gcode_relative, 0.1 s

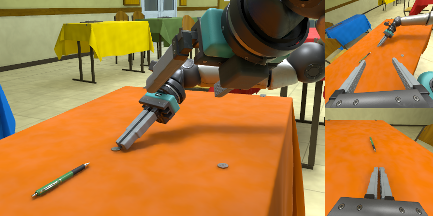R 565 114 16, 27 81 -52, 95 -32 1, 6. L 336 308 191, 67 -53 -52, -68 -71 -15, 80. Camera 161 713 284, 45 -85 -26, -89 -46 -1

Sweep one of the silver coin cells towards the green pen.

T1 G91 G1 X-0.9 Y0.5 Z0.0 A0.0 B0.0 C0.0 S7.8
